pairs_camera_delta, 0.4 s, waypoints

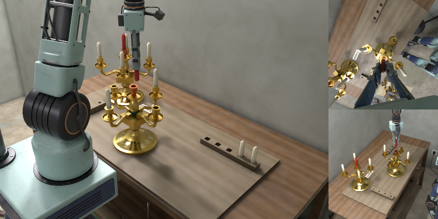R -94 -158 1174, -1 86 51, 2 51 -86, 15. Base. Camera 1613, 1 -86 -51

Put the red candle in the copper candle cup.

position x=-13 y=+11 z=+9 rotation rx=+0.0 ry=-0.1 rz=+0.3 grip=-8 | base forward=+0 left=+0 turn_left=+0.0
